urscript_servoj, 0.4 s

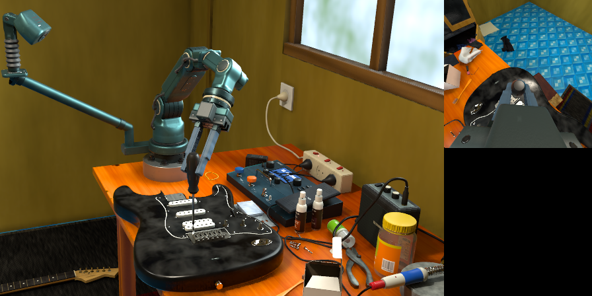R joints -8 39 61 -39 61 72, 459 -98 922, 42 -50 -76, -77 -64 0, 23. Camera 1474 -485 1359, -86 38 -34, 40 92 3
servoj([-0.1373, 0.6893, 1.0648, -0.6837, 1.0722, 1.2515])
rq_move(182)

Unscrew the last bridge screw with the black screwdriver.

servoj([-0.1680, 0.8487, 0.7705, -0.6882, 1.2974, 1.3216])
rq_move(255)
